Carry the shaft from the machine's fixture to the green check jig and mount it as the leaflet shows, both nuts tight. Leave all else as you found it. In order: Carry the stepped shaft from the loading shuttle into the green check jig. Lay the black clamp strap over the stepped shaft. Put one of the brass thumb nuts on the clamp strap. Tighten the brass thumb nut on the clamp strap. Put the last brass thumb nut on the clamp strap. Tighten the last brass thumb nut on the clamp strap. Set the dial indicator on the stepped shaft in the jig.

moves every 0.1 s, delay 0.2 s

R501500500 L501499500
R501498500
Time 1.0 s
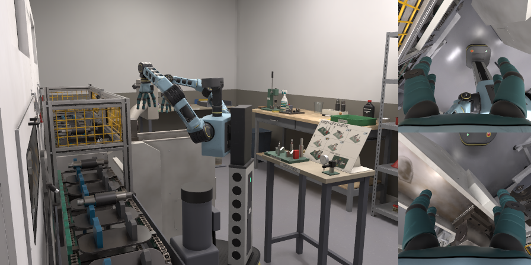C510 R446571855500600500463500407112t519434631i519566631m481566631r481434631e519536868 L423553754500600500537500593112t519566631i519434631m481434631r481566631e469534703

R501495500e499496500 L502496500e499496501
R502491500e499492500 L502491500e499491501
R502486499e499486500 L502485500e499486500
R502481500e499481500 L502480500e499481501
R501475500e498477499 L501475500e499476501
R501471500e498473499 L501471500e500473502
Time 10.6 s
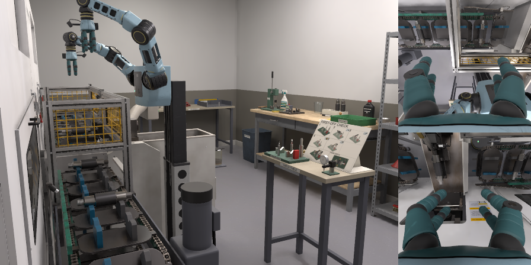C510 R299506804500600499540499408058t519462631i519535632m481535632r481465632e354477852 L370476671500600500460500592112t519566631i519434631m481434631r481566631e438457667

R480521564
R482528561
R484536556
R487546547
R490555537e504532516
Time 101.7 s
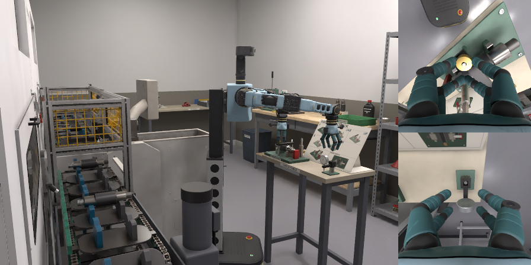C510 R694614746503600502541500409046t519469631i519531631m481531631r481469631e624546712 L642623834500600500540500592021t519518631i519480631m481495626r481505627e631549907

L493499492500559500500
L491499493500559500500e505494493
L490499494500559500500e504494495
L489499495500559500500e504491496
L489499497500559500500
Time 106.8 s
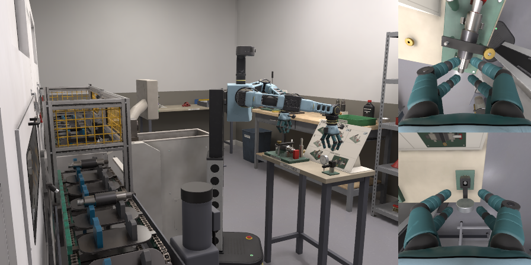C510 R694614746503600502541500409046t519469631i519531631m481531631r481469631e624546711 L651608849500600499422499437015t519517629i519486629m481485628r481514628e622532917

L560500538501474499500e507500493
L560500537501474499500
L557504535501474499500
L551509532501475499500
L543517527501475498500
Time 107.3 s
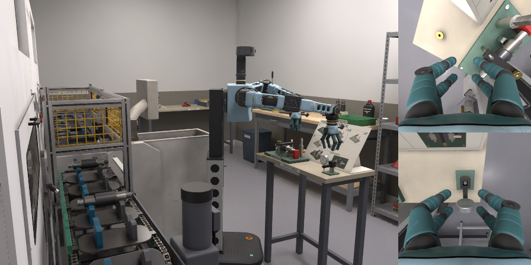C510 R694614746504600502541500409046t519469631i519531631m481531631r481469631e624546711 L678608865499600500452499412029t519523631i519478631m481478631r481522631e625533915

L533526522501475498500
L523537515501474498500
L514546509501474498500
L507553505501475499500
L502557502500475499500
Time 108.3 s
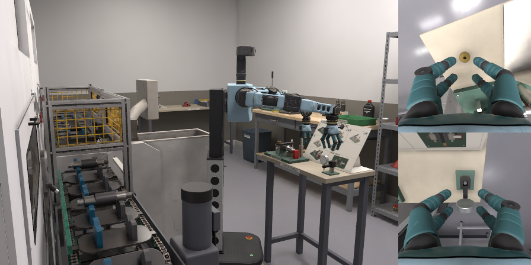C510 R694614746503600502541500409046t519469631i519531631m481531631r481469631e624546711 L695636876499600500513500401029t519523631i519478631m481478631r481522631e633546905

hold
hold
L499515500
L499528500
L499533499
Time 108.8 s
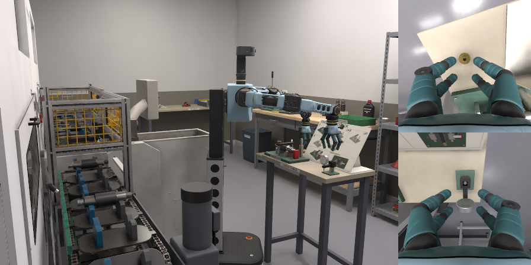C510 R694614746503600502541500409046t519469631i519531631m481531631r481469631e624546711 L695637876500600500515500401029t519523631i519478631m481478631r481522631e633546905

L499528499
L498522499
L498517500
L498511500
L499506500
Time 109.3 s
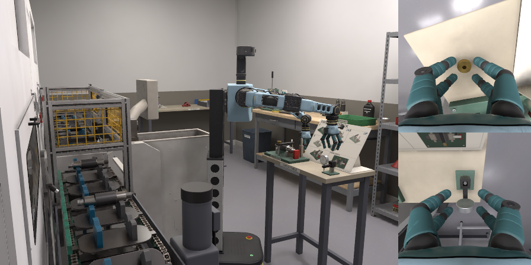C510 R694614746503600502541500409046t519469631i519531631m481531631r481469631e624546711 L695648876500600500515500401029t519523631i519478631m481478631r481522631e635553901

L499502500
hold
hold
Lt500496500i500506500m500506500r500496500
hold
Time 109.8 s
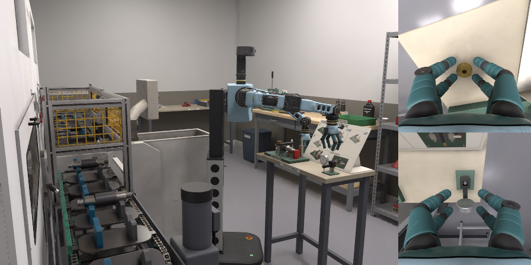C510 R694614746503600502541500409046t519469631i519531631m481531631r481469631e624546711 L695650876500600500514500401029t519523631i519478631m481478631r481522631e635554900

Lt500496500r500496500
Lt500496500i500506500m500506500r500496500
Lt500496500i500506500m500506500r500496500
Lt500496500i500506500m500506500r500496500
Lt500496501i500506500m500506500r500496501
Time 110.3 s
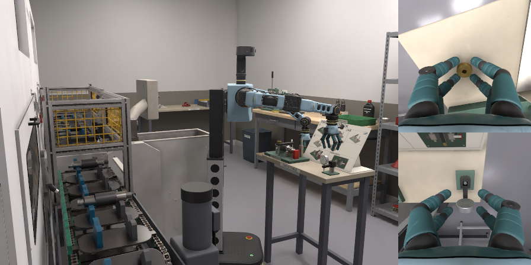C510 R694614746503600502541500409046t519469631i519531631m481531631r481469631e624546711 L695650876500600500514500401017t519517631i519484631m481485631r481518631e635554901

Lt500496500i500506499m500506499r500496500
Lt500495500i500506500m500506500r500495500
Lt500494500i500506500m500503500r500494500
Lt500498499i500502499m500502499r500498499
Lt500496498i500506496m500507496r500493497
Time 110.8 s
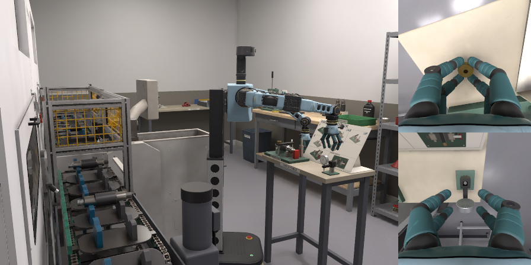C510 R694614746503600502541500409046t519469631i519531631m481531631r481469631e624546711 L695650876500600500515500401004t519512631i519492632m481491632r481513631e635554901

Lt500494496i500511494m500512494r500489494
Lt500492496i500513493m500513493r500487494
hold
Li500511495
Lm500511495
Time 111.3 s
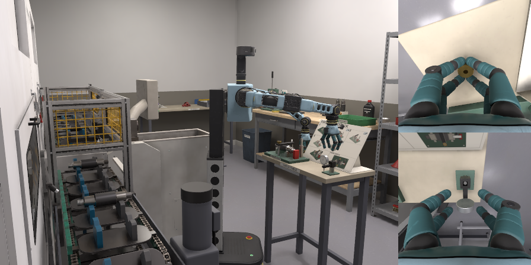C510 R694614746503600502541500409046t519469631i519531631m481531631r481469631e624546711 L695650876500600500514500401000t519509630i519494630m481494630r481511630e635554901

hold
hold
L499493500
L499487500
L499476500
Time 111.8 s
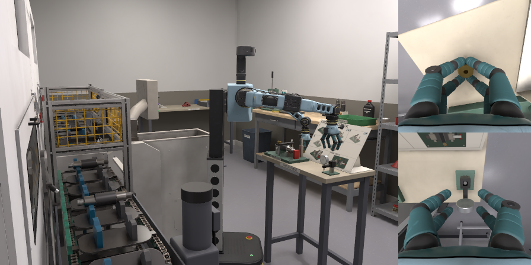C510 R694614746503600502541500409046t519469631i519531631m481531631r481469631e624546711 L695650876500600500515500401000t519509630i519494630m481494630r481511630e635554901

L499467500500499500500
L498455500500493500500
L498447500500487500500
L497441498500481501500
L495439496500477501500
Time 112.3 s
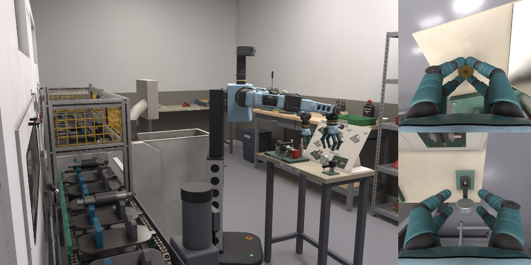C510 R694614746503600502541500409046t519469631i519531631m481531631r481469631e624546711 L695637876501600500520500402000t519509630i519494630m481494630r481511630e633546905

L490443492500475501500
L483449486500475501500e491473509
L475456479500475501500
L469463473500475501500
L462469467500474501500
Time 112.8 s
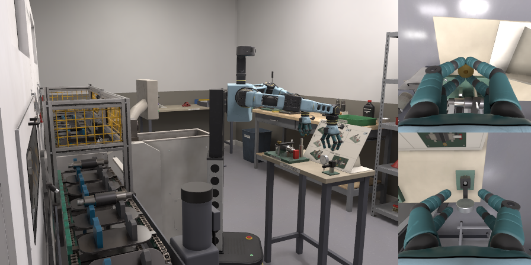C510 R694614746503600502541500409046t519469631i519531631m481531631r481469631e624546711 L691615872501600500550499413000t519509630i519494630m481494630r481511630e629535911

L458474463500474501500
L454477459500474501500
L453479458500475501500
L452480458500475501500
L454481460500473501500e503484491
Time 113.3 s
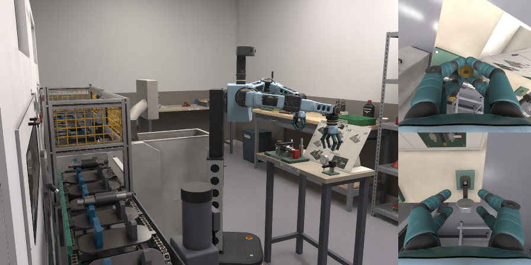C510 R694614746503600502541500409046t519469631i519531631m481531631r481469631e624546711 L677606859501600500575499433000t519509630i519494630m481494630r481511630e626530913

L466486471500462501500e503486491
L480492483499450501500e502488493
L491497493499440501500
L497499498499436501500
L498500500499435501500
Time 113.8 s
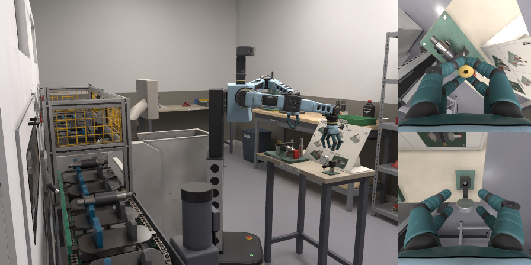C510 R694614746503600502541500409046t519469631i519531631m481531631r481469631e624546711 L664600847501600500597499477000t519509630i519494630m481494630r481511630e626524911

L498499500500434501500
L498499500500434500500e501494496
L499499500500434500500
L499499500500434500500
L499500500500434500500
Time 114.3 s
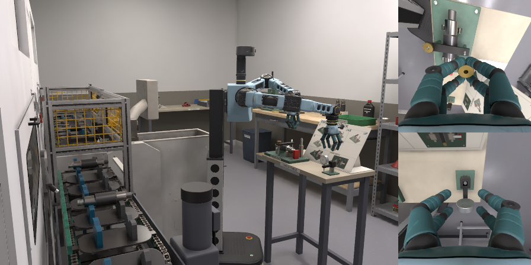C510 R694614746503600502541500409046t519469631i519531631m481531631r481469631e624546711 L663600847500600500578500562000t519509630i519494630m481494630r481511630e626522910

L499499500500434500500
L499500500500438500500e501493495
L499506500500455500500
L498512500500474500500
L499511500
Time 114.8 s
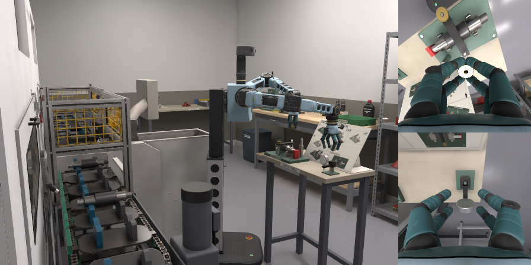C510 R694614746503600502541500409046t519469631i519531631m481531631r481469631e624546711 L663600847500600500496500600000t519509630i519494630m481494630r481511630e626519909

hold
hold
hold
hold
L498513500500496500500
L498525499500492500500
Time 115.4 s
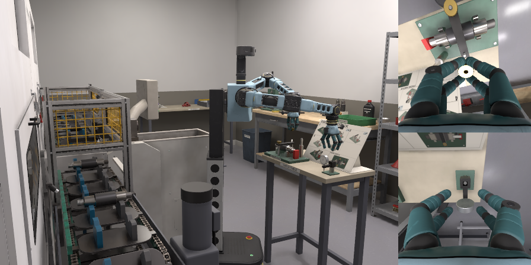C510 R694614746503600502541500409046t519469631i519531631m481531631r481469631e624546711 L663603847500600500486500599000t519509630i519494630m481494630r481511630e627520908

L498533499500492500500
L499533499
L499526500
L499520500
L498514501e503512501
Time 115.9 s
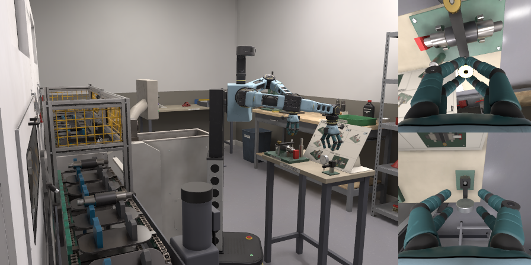C510 R694614746503600502541500409046t519469631i519531631m481531631r481469631e624546711 L663613846499600500479500598000t519509630i519494630m481494630r481511630e629523906

L498510500e502514503
L498508500
L499507500
hold
hold
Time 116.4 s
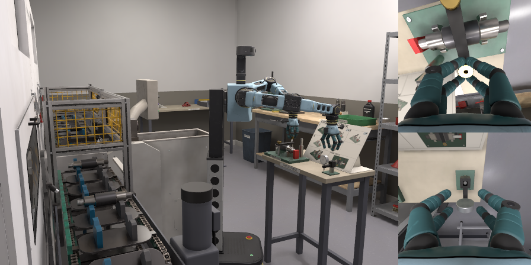C510 R694614746503600502541500409046t519469631i519531631m481531631r481469631e624546711 L663619847500600500479500598000t519509630i519494630m481494630r481511630e631529906

hold
hold
L498503501
L498506501
L498508502
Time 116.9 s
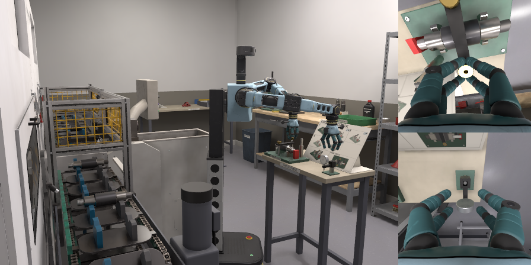C510 R694614746503600502541500409046t519469631i519531631m481531631r481469631e624546711 L663620847500600500479500598000t519509630i519494630m481494630r481511630e631529906

L498508502500503500500e501511502
L498506502500523500500e500514504
L497503502500545500500e500512503
L497501502500563500500
L497500502500572499500
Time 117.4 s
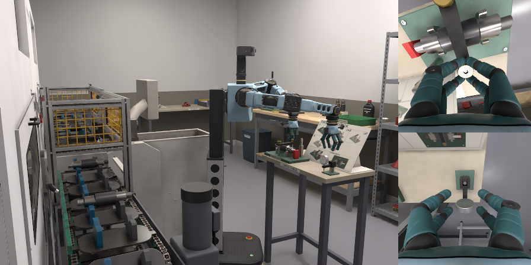C510 R694614745503600502541500409046t519469631i519531631m481531631r481469631e624546711 L663623847500600500497500600000t519508629i519494630m481494630r481510630e631532907

L498500502500575500500e501502499
L498500502500577500500
L498500502500577500500
L499500501500577500500e501499498
L499500501500577500500
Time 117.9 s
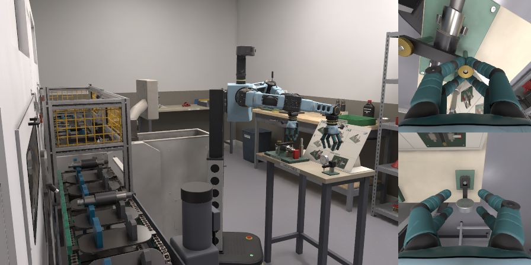C510 R694614746503600502541500409046t519469631i519531631m481531631r481469631e624546711 L663623847500600500583500556000t519508629i519494630m481494630r481510630e631533908

L499500501500576499500
L499500501500576499500
L499500500500576499500e501501499
L499500500501576500500
L499500500500576500500
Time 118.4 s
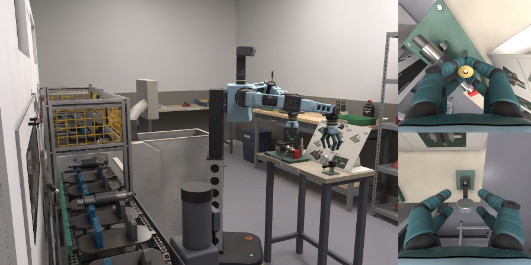C510 R694614746503600502541500409046t519469631i519531631m481531631r481469631e624547711 L663623847500600500594500465000t520508629i519494630m481494630r481510630e630534908

L499500499500576500500e501500499
L499500499500576500500
L498500499500576500500
L498500499500576500500e502500497
L498500499500576500500
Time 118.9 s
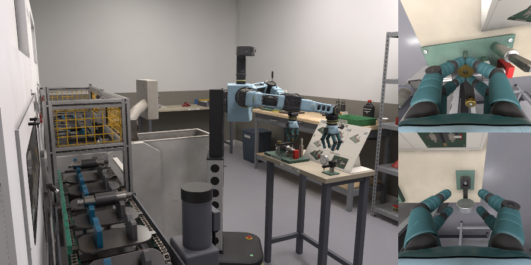C510 R694614746503600502541500409046t519469631i519531631m481531631r481469631e624546711 L663623848500600500517500402000t520508629i519494630m481494630r481510630e631534908

L497499499500576500500
L497499499500576500500
L497500499500576500500e501499498
L496500499500576500500
L496499499500576501500
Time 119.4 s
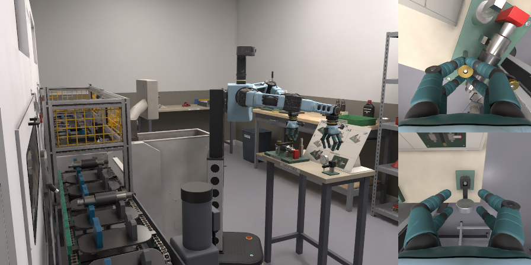C510 R694614746503600502541500409046t519469631i519531631m481531631r481469631e624546711 L664623847500600501424501435000t520508629i519493630m481494630r481510630e631534908

L496499500500576501500
L496500500500576501500t499496499r500490496
L496500500500576500500t499499499i500506496m500506496r500494497e501501499
L496500500500569500500t499505501i500497499m500497499r500501500e501501499
L497500501500530500500t499508501i500491500m500491500r500507501e502500497
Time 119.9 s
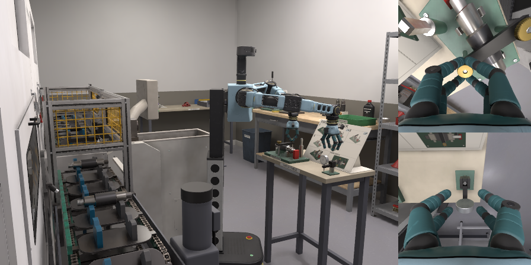C510 R694614746503600502541500409046t519469631i519531631m481531631r481469631e624546711 L664623847500600500410500543000t519508629i519493631m481493630r481510630e631534908

L497500501500485501500t499509502i500491501m500491501r500507501
L498499500500449500500t500507501i500492501m500491501r500508501
L499499499500432500500t500503501i500494501m500492502r500503501
L499499499500426500500i500498500m500496500r500501500e501498498
L499500500500425500500t500499500i500501500m500500501
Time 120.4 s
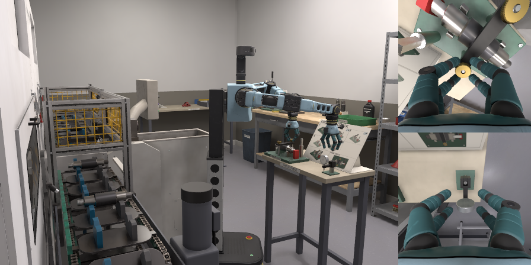C510 R694614746503600502541500409046t519469631i519531631m481531631r481469631e624546711 L663623847500600500406500533019t519518631i519483631m481483631r481517631e631534908

L499500501500424500500m500502500
L499499501500424500500
L499499500500424499500
L499499500500424499500e501500499
L499500500500424500500
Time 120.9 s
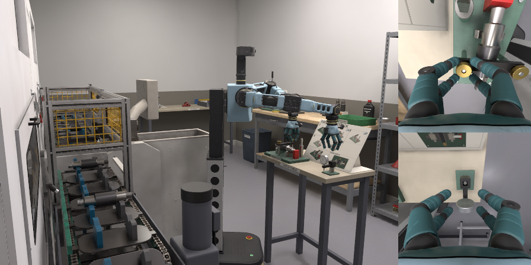C510 R694614746503600502541500409046t519469631i519531631m481531631r481469631e624546711 L663623847500600500424500435017t519517631i519483631m481483631r481517631e631534908

L499500500500424500500
L499500500500424500500e502499497
L499499500500424500500
L499499500500424499500
L498499500500424500500
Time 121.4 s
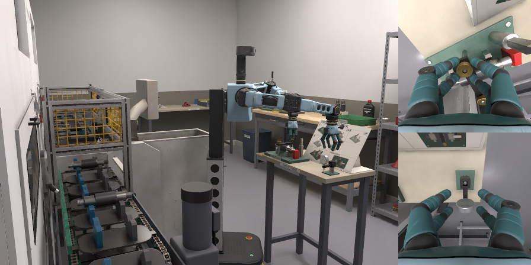C510 R694614746503600502541500409046t519469631i519531631m481531631r481469631e624546711 L663623847500600500518500402017t519517631i519483631m481483631r481517631e631534908

L498500500500424500500e501499498
L499500500500424500500
L499500500500424500500
L499499500500424500500
L499499500500424500500e501499498
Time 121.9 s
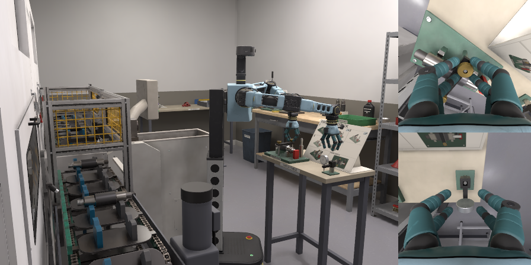C510 R694614746503600502541500409046t519469631i519531631m481531631r481469631e624546711 L663623847500600500594500466017t519517631i519483631m481483631r481517631e631533908

L499499500500425500500
L499500500500425500500
L499500500500424500500
L498500500500424500500e502499497
L499499501500424500500t500495500i500505500m500506500r500495500
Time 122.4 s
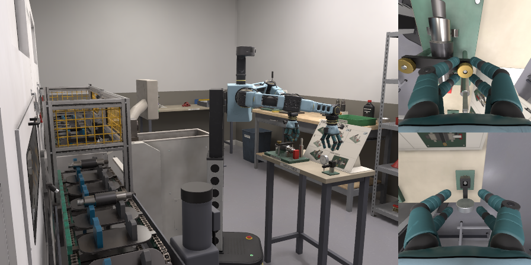C510 R694614746503600502541500409046t519469631i519531631m481531631r481469631e624546711 L663623847500600500577500564017t519517631i519483631m481483631r481517631e631533908

L499499500500424500500
L499499500500428500500t500495500i500505500m500506500
L499500500500447500500t500495500i500505500m500501499r500495500
Lt500495500i500505500r500501500
Lt500499500i500501500m500502499r500499500
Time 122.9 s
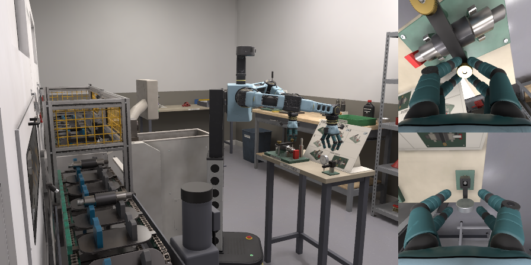C510 R694614746503600502541500409046t519469631i519531631m481531631r481469631e624546711 L663623847500600500496500600007t519512631i519488631m481488632r481512631e631533907

Lt500497498i500504498m500508498r500495498
Lt500496497i500508496m500513496r500490496
Lm500512496
L498499501500512500500t500496499i500508497
L498499501500534500500e501498498
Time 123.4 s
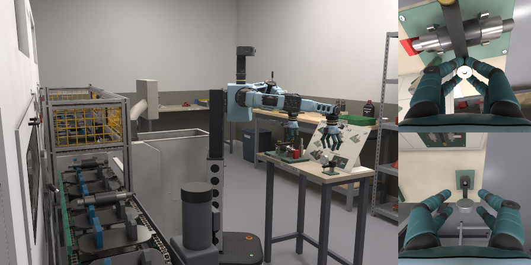C510 R694614746503600502541500409046t519469631i519531631m481531631r481469631e624546711 L663623847500600500479500598000t519508630i519491630m481489631r481511631e631534908

L498499501500555500500t500497499m500510496
L498499500500569500500t500496498i500509496m500511495r500490496
L498499500500574500500t500495497i500510495m500512494r500488495
L498499500500575500500i500511495m500513495e501500499
L498499501500576500500i500510495
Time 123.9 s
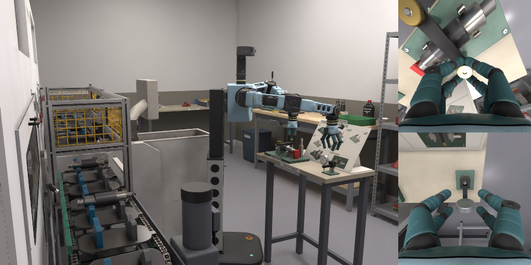C510 R694614746503600502541500409046t519469631i519531631m481531631r481469631e624546711 L663623847500600500545500589000t519507630i519493630m481491631r481511631e631534908

L498498501500576500500m500512495
L498498500500576500500
L498499500500576500500e501499498
L499499500500576500500
L499498500500576500500
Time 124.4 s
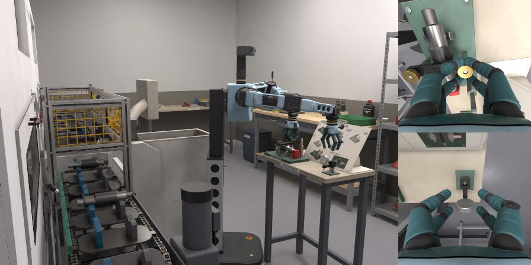C510 R694614746503600502541500409046t519469631i519531631m481531631r481469631e624546711 L663623847500600500599500517000t519507629i519493630m481492631r481511631e631534908

L499498500500576500500
L499498500500576499500e501498498
L499498500500576499500
L499498499500576499500
L498498499500576500500
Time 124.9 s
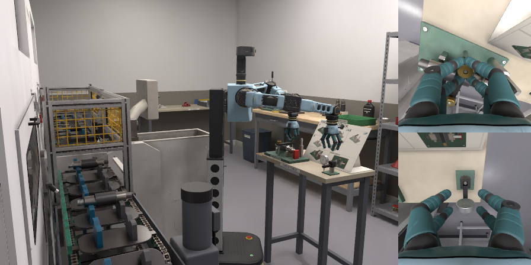C510 R694614746503600502541500409046t519469631i519531631m481531631r481469631e624546711 L663623847500600500564500423000t520506629i519493630m481493630r481510630e631534908

L498498499500576500500
L498498499500576500500e501501499
L497498499500576500500
L497498499500576500500
L497498499500576500500e501498498
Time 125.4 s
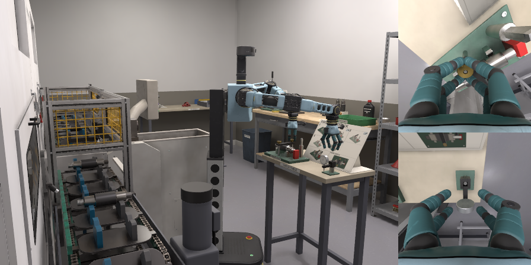C510 R695614746503600502541500409046t519469631i519531631m481531631r481469631e624546711 L664623847500600500456500410000t520506629i519493630m481493630r481509630e631534908

L497498499500576500500
L497498499500577500500
L497498500500577500500
L497498500500576500500
L497498500500576500500t499497499i500509496m500508496r500491496e501499498
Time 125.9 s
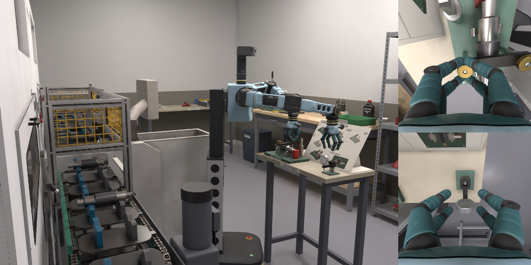C510 R694614746503600502541500409046t519469631i519531631m481531631r481469631e624546711 L664623847500600500400500493000t520506629i519492630m481493630r481509630e631534908

L496498500500576500500t499503500i500502498m500501498r500498498
L497498500500551500500t499509502i500494501m500493501r500505501
L497498501500507500500t499511502i500492501m500491501r500508501
L497498500501465501500t499511502i500492501m500491501r500508501
L498499500500439501500i500493500m500493500r500507500
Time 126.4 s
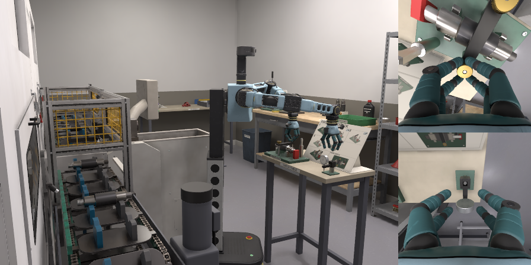C510 R694614746503600502541500409046t519469631i519531631m481531631r481469631e624546711 L663623847500600500426501567008t519513630i519488631m481488631r481512631e630534908

L499500500500428500500t500501500i500497500m500495500r500503500e501500499
L500500500500425500500t500499500m500499500r500501500
L499499500500424500500i500501500m500501500r500499500
L498499500500424500500m500502500e501498498
L498499500500424500500
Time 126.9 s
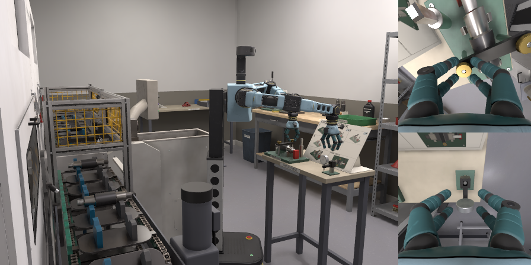C510 R694614746503600502541500409046t519469631i519531631m481531631r481469631e624546711 L663623847500600500400500493019t519517631i519482631m481481631r481518631e631534908

L499499500500424499500
L499500500500424500500
L499500501500424500500
L499500501500424500500e501500499
L499499500500424500500
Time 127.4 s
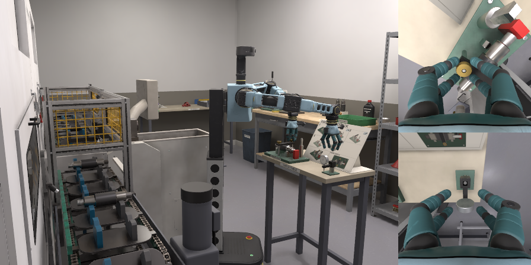C510 R694614746503600502541500409046t519469631i519531631m481531631r481469631e624546711 L663623847500600500466500406018t519517631i519483631m481483631r481517631e631534908

L499499500500424500500
L498499500500424500500e502498496
L499500500501424500500
L499500500501424500500
L499499500500424500500
